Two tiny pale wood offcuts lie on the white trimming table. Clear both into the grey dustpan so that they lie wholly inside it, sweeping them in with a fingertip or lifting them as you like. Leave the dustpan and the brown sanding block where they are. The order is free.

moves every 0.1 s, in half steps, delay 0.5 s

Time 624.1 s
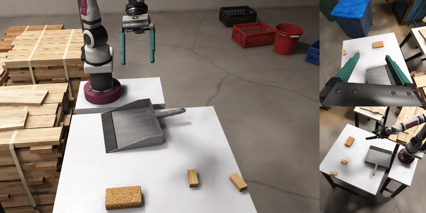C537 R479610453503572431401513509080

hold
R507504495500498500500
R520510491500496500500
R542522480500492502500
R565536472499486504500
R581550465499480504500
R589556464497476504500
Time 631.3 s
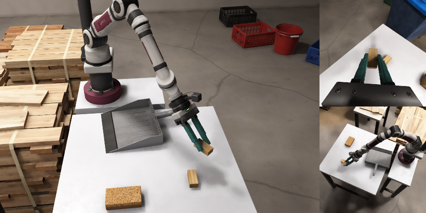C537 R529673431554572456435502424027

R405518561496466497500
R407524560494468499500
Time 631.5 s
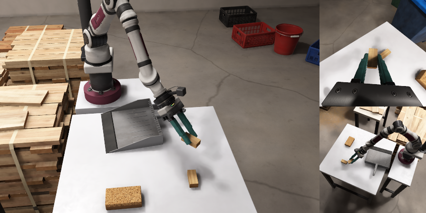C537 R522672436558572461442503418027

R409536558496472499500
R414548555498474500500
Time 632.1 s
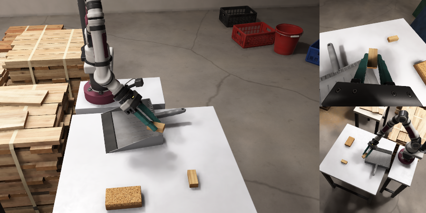C537 R492674455571568481475499403027

R487538508
R493524503502498502533
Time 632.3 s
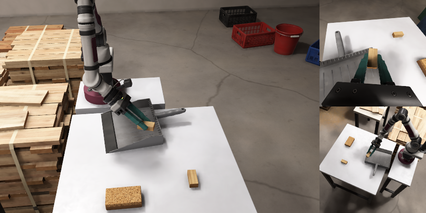C537 R481680462573567488485498401027

hold
R498504500
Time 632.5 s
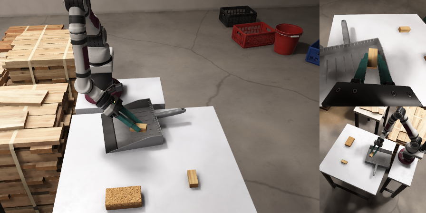C537 R477686465574567492490499401027

hold
R500500500
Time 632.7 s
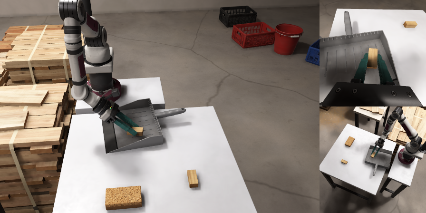C537 R474692467575566494492500400027

hold
hold
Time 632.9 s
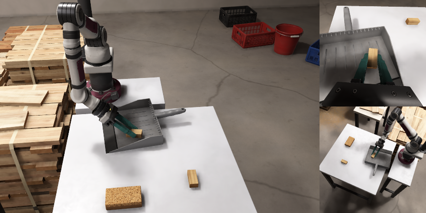C537 R473694467574567495493500400027

hold
R500486498
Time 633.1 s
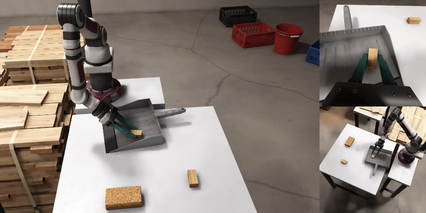C537 R473695467574567495493500400041

R503468494500500500520
R510444487502498500500
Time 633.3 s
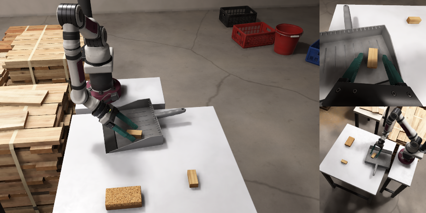C537 R473695467574567495493500400060

R518426477502494502500
R531424458499494504500
R542432440499494506500
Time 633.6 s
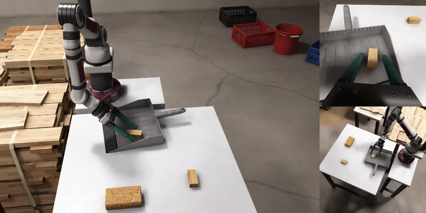C537 R473695467574567495493500400060

R553448426501494508500
R560464421500494510500
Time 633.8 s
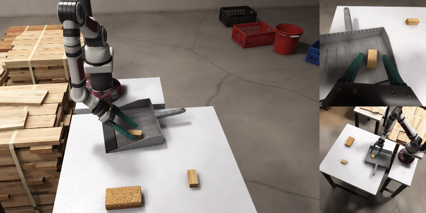C537 R473692467574567495493500400064

R564480417500494510500
R566492416500494510500
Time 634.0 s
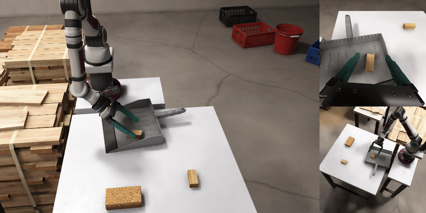C537 R475684465573568497495501400080

R567504414500494510500
R568512416498494512500
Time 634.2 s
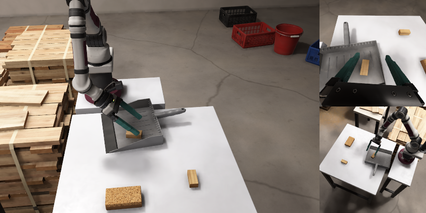C537 R480676457571570499497501400080

R570520418498494512500
R572528421498496510500
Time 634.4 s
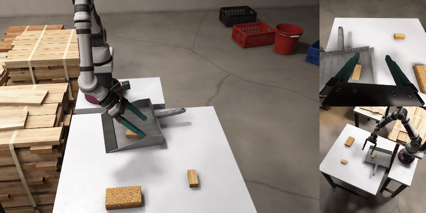C537 R485673451569573500499501400080

R569536426496498510500
R565538436494498509500
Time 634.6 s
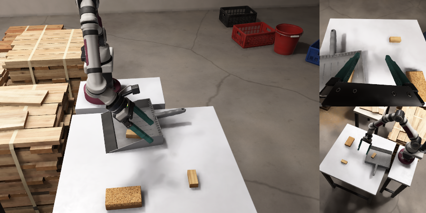C537 R493672440565576503503502400080

R554536452495500507500
R540532466495502503500
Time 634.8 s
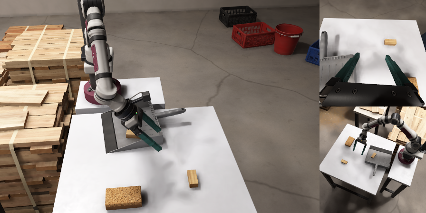C537 R498673434562579505505503400080

R526524478496502501500
R516516488
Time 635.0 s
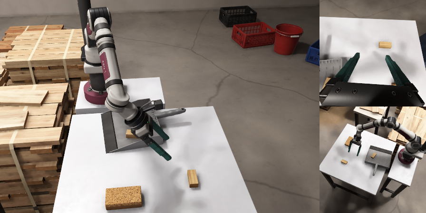C537 R506676426558581507507503400080

R507508495
hold
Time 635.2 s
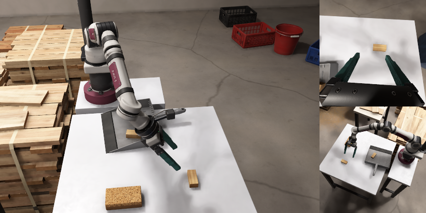C537 R512679419555583506508502400080

hold
hold
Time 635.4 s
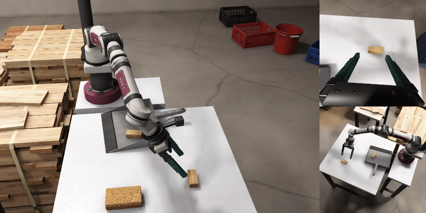C537 R516682415553585505508501400080

R510512500
R520528501
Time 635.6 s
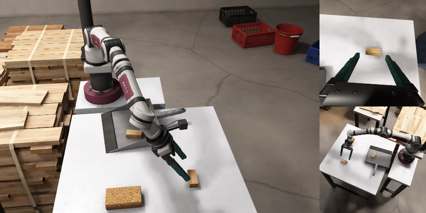C537 R518684414553585504507501400080

R528542501
R528548501
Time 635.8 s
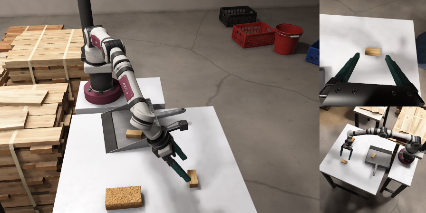C537 R519684414553585504507500400080

R522544502
R514532500
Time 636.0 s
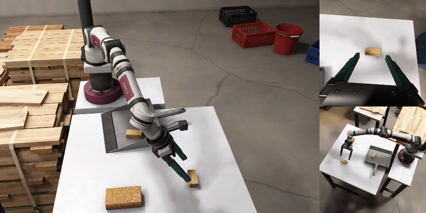C537 R519685414553585504507500400080

R506516499
hold
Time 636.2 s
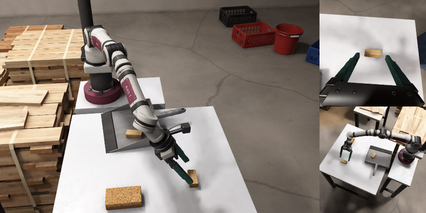C537 R521688414553585504507500400080

hold
R500500500498500500460
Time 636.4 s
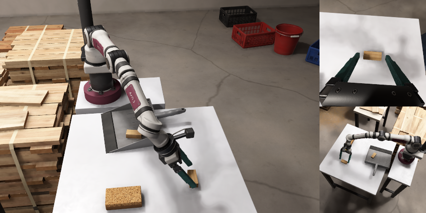C537 R524693414553585504507501400080

R500500500500500500460
R500500500500500500460
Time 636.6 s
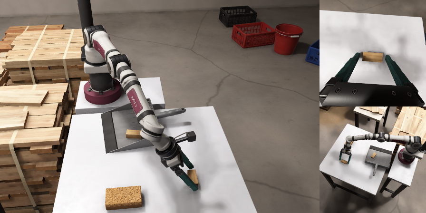C537 R525696414553585504507500400080

R500500500500500500460
R500498500500500500490
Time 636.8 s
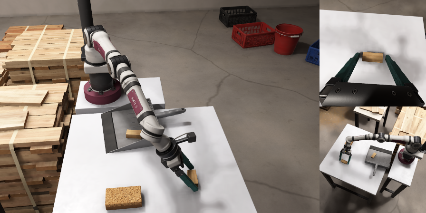C537 R525696414553585504507500400080

R500488500500500500490
R498474502500500500490
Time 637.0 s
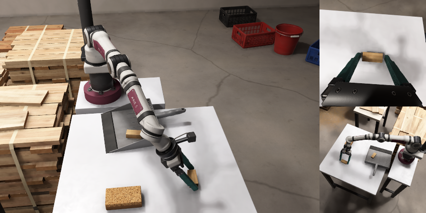C537 R525696414553585504507500400067

R492456509
R490444515
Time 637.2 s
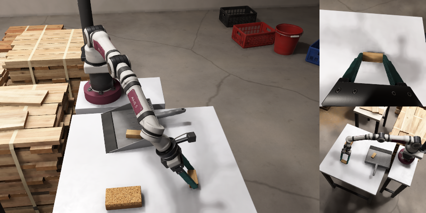C537 R525696414553585504507500400059

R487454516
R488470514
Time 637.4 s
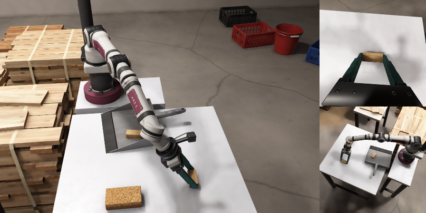C537 R525695414553585504507500400059

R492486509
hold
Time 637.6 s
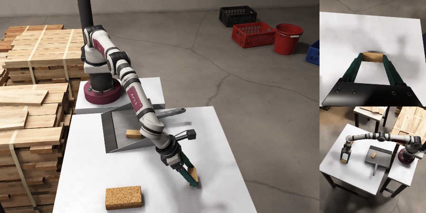C537 R525693414553585504507500400059

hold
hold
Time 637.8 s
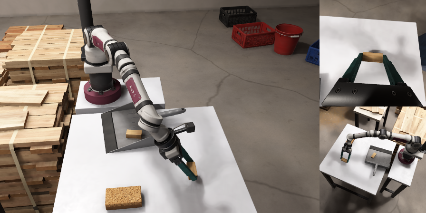C537 R524687416553585503507499400060

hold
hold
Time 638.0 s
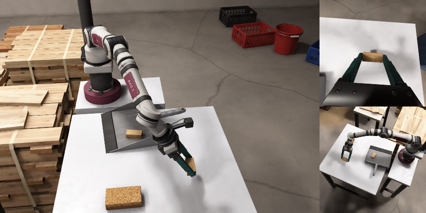C537 R523684417553585503507500400060

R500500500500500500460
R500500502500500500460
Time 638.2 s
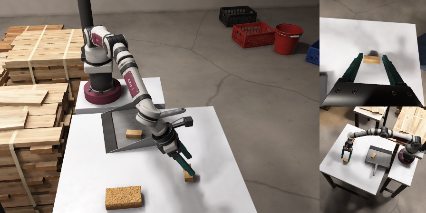C537 R523684417553585504507500400060

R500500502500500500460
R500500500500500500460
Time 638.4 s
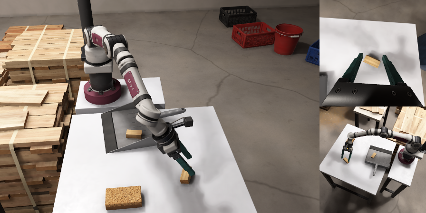C537 R523684417553585504507500400060

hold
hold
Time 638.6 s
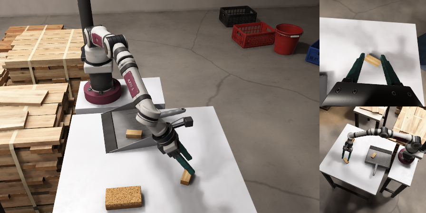C537 R523684417553585504507500400049

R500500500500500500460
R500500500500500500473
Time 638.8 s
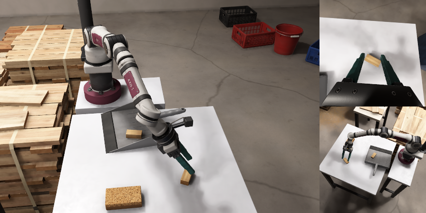C537 R522684418553585504507500400049

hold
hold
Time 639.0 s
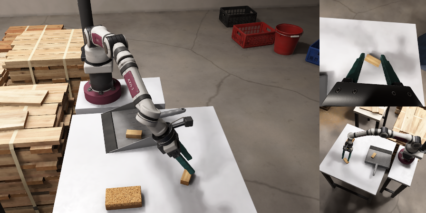C537 R523684418553585504507500400048

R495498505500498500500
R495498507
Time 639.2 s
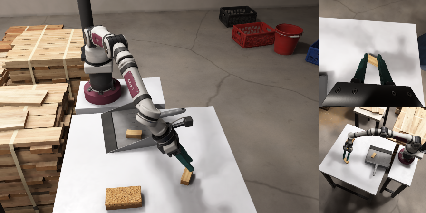C537 R522684418553585504507500400013

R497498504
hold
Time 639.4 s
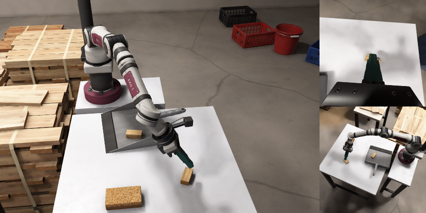C537 R522684418553585504507500400000

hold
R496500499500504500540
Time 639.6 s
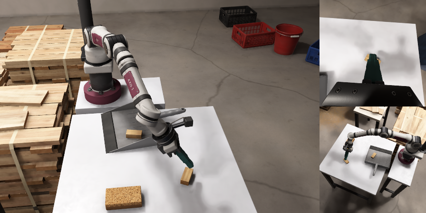C537 R522684418553585504507500400000

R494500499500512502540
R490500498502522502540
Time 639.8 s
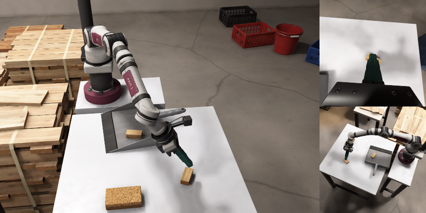C537 R522684418553585504508500400000

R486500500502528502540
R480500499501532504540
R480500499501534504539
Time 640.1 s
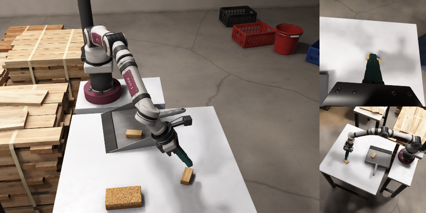C537 R522684418553585504508500400000

R482500499502528502500
R482500499500520502500
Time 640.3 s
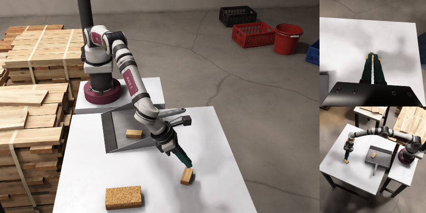C537 R521684418553585502504500400012

R486502500498512502500
R492504501498508502500
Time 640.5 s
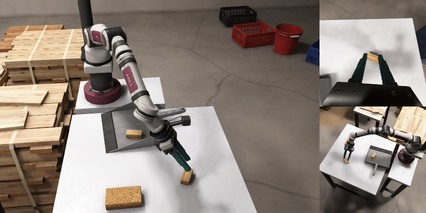C537 R520684418552585498495501400041

R496504499
hold
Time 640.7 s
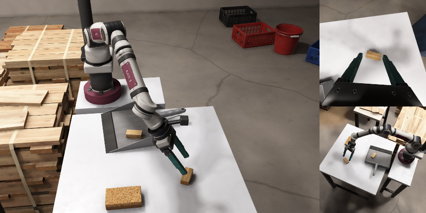C537 R517684418550586491480501402077

hold
hold
